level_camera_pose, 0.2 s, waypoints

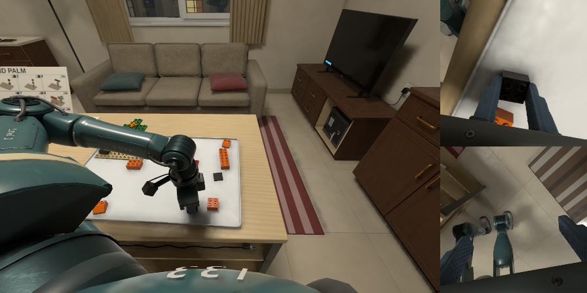R 425 220 83, 0 100 0, 86 0 -51, 110. L -85 467 279, 1 100 1, -24 -1 97, 30. Base. Head 31 41. Camera 494, 0 66 75, 100 0 0
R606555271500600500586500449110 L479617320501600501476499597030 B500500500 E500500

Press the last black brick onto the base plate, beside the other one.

L472612325501600501479499598000 E499500
